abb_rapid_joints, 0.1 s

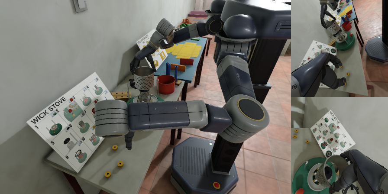R joints 4 70 -65 103 38 -102 59, 443 66 295, 0 0 -100, 95 31 0, 96, tips 14 -12 123, 21 107 124, 4 104 125, -12 100 122, -27 95 107. L joints 81 81 -73 60 111 -103 -91, 404 492 263, 0 0 -100, -25 97 0, 39, tips 15 -20 124, 23 -73 126, 6 -74 126, -10 -40 65, -21 -39 60. Torso joints 630. Base. Camera 265 828 700, 18 -78 -59, -98 -20 -4
T_ROB_R: MoveAbsJ [4.4,69.6,-65.1,103.2,37.5,-101.7,59.2], vmax, fine, tool0;
T_ROB_R: g_MoveTo 96.0;
T_ROB_R: Set_thumb [13.9,-12.4,122.8];
T_ROB_R: Set_index [21.1,106.7,123.8];
T_ROB_R: Set_middle [3.7,104.4,125.3];
T_ROB_R: Set_ring [-12.4,99.6,121.7];
T_ROB_R: Set_little [-26.9,95.2,106.8];
T_ROB_L: MoveAbsJ [80.8,80.7,-73.1,60.2,111.1,-102.7,-91.2], vmax, fine, tool0;
T_ROB_L: g_MoveTo 38.9;
T_ROB_L: Set_thumb [14.8,-19.7,124.4];
T_ROB_L: Set_index [23.3,-73.3,125.6];
T_ROB_L: Set_middle [6.2,-73.9,125.6];
T_ROB_L: Set_ring [-9.5,-40.2,65.5];
T_ROB_L: Set_little [-21.3,-38.8,59.7];
Set_torso [630.1];
Set_base [0.0,0.0,0.0];

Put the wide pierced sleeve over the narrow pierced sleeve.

T_ROB_R: MoveAbsJ [5.4,67.5,-66.0,103.5,36.4,-100.0,59.2], vmax, fine, tool0;
T_ROB_R: g_MoveTo 88.1;
T_ROB_R: Set_thumb [13.8,21.2,127.1];
T_ROB_R: Set_index [20.0,88.0,128.7];
T_ROB_R: Set_middle [4.0,93.7,125.4];
T_ROB_R: Set_ring [-12.1,96.5,122.3];
T_ROB_R: Set_little [-27.5,97.7,105.3];
T_ROB_L: MoveAbsJ [80.8,80.7,-73.1,60.3,111.1,-102.7,-91.2], vmax, fine, tool0;
T_ROB_L: g_MoveTo 39.0;
T_ROB_L: Set_thumb [14.4,-19.2,124.4];
T_ROB_L: Set_index [23.3,-73.0,125.6];
T_ROB_L: Set_middle [6.2,-74.0,125.7];
T_ROB_L: Set_ring [-9.6,-40.2,65.1];
T_ROB_L: Set_little [-21.1,-38.8,59.7];
